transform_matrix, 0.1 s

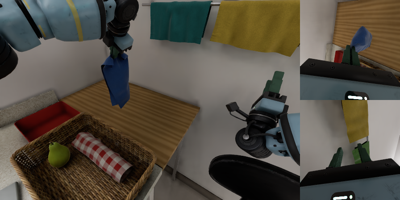R 604 -301 1205, 72 -33 61, -56 26 79, 45. L 676 250 1237, 45 42 -79, -33 -74 -58, 3. Base. Head 10 35. Camera 168 15 1392, 81 14 -57, 17 -99 0
right matrix: 0.418 -0.557 0.718 0.604 0.908 0.260 -0.327 -0.301 -0.005 0.789 0.615 1.205; gripper: 0.045
left matrix: 0.827 -0.332 0.453 0.676 -0.525 -0.742 0.416 0.250 0.198 -0.582 -0.789 1.237; gripper: 0.003
base: 0.000 0.000 0.000
head: 0.173 0.610

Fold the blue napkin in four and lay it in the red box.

right matrix: 0.418 -0.557 0.718 0.604 0.908 0.261 -0.327 -0.301 -0.005 0.789 0.615 1.205
left matrix: 0.840 -0.341 0.421 0.679 -0.514 -0.747 0.421 0.233 0.171 -0.570 -0.803 1.214; gripper: 0.000
head: 0.172 0.607
